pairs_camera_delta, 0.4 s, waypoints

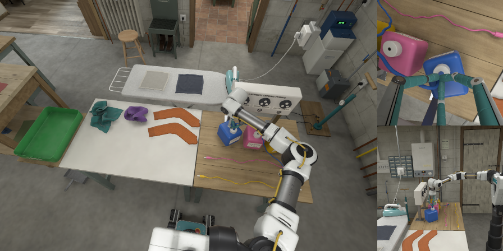R 289 6 1120, 18 50 85, -93 -20 31, 1, tips 0 -8 199, 3 2 198, -7 7 200. Base. Camera 1146, 0 -53 -85

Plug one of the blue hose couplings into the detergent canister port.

position x=+0 y=-3 z=+0 rotation rx=+0.3 ry=+0.0 rz=-0.1 grip=+2 thumb thumb_x=+0 thumb_y=-4 thumb_z=+0 index index_x=+7 index_y=+3 index_z=+0 middle middle_x=-2 middle_y=-2 middle_z=-2 | base forward=+0 left=+0 turn_left=+0.0
